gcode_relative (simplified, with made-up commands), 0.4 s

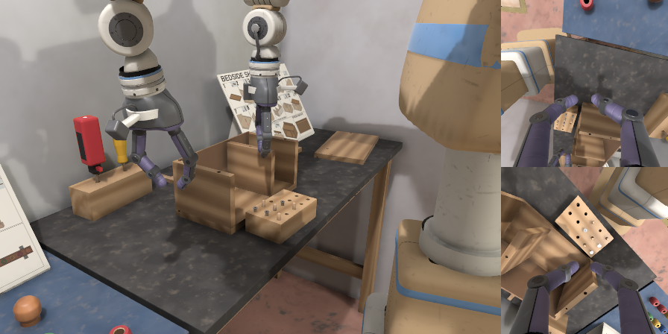R 370 -152 179, 0 0 -100, -45 90 0, 17, tips 0 -17 146, 0 16 146. L 448 87 192, -7 -20 -98, 100 -2 -7, 20, tips 0 19 146, 0 -18 147. Base. Camera 145 582 430, 30 -88 -36, -95 -33 0

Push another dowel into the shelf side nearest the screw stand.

T1 G91 G1 X-0.4 Y-1.6 Z-51.6 A0.0 B0.0 C0.0 S17.1
T2 G91 G1 X0.0 Y0.0 Z0.0 A0.0 B0.0 C0.0 S20.0
